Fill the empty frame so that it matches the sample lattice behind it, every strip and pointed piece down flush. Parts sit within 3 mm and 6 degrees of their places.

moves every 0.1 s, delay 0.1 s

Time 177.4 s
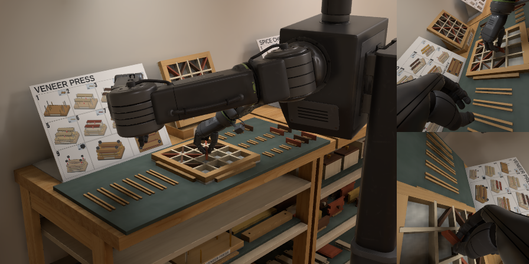C520 R505658638496596527400496501002t511530605i517544604m503545603r492533556l482533551e590607672 L461634596500600500498500400013t513473605i520448606m505448605r492466556l482467550e471580500

R501501499503505501500
R500502498506509502500
R500503498
R500503498503504501500
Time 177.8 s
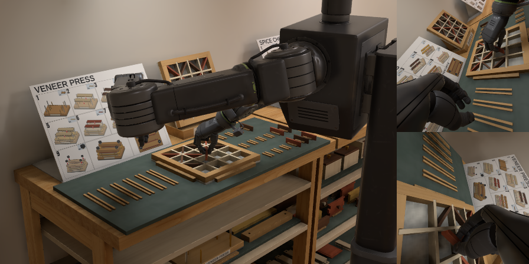C520 R505659638497595531400494507002t511530605i517544604m503545603r492533556l482533551e589608671 L461634596500600500498500400013t513473605i520448606m505448605r492466556l482467550e471580500

R501504499
R501504500
R501504499
R501504498
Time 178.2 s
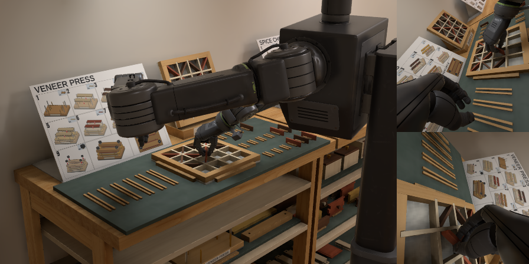C520 R505661638497595532401494509002t511530605i517544604m503545603r492533556l482533551e588610669 L461634596500600500498500400013t513473605i520448606m505448605r492466556l482467550e471580500

R501504498
R501504499
R500504500499500500500
R500504501497500500500
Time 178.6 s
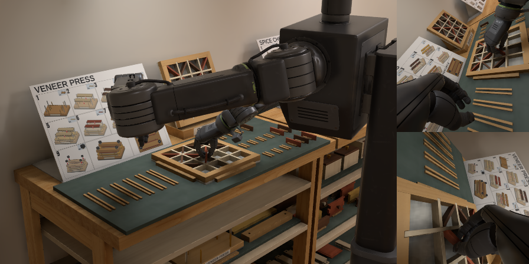C520 R505662638497595532401494509002t511530605i517545604m503545603r492533556l482533551e588611669 L461634596500600500498500400013t513473605i520448606m505448605r492466556l482467550e471580500

R500505501495500500500
R501506502494500500500
R501507502494500500500
R501506502495500501500
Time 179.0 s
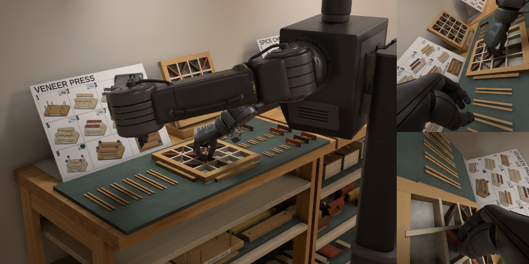C520 R505664638497596527401495509002t511530605i517544604m503545603r492533556l482533551e589611669 L461634596500600500498500400013t513473605i520448606m505448605r492466556l482467550e471580500

R501504500
hold
hold
hold
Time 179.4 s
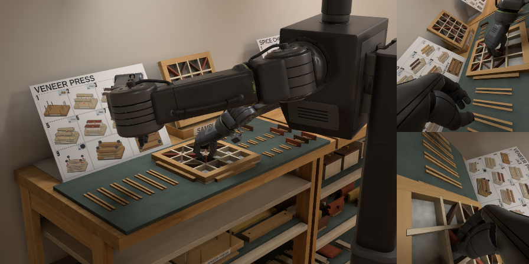C520 R504666638496597524401494509002t511530605i517544604m503545603r492533556l482533551e590611669 L461634596500600500498500400013t513473605i520448606m505448605r492466556l482467550e471580500

hold
Rt500504499i500498500
R502500500t500501500i500499500m500499500
Rt500499500i500501500m500501500
R503499500t500499500
R502495500t500498500i500502500m500502500
